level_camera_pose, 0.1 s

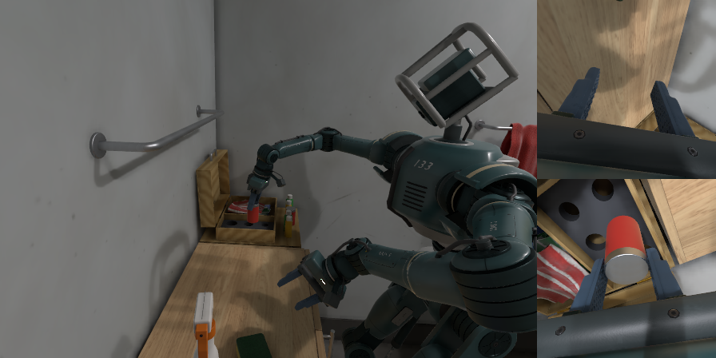R -44 448 1097, -24 97 8, -32 0 -95, 44. L 72 485 630, -66 69 29, -63 -72 28, 58. Base. Camera 585, 1 30 95, 100 -3 0
R489612524476597508468500405044 L518621408434569529437428528058 B500500500

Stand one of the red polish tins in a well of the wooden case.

R484612525475597506475500403040
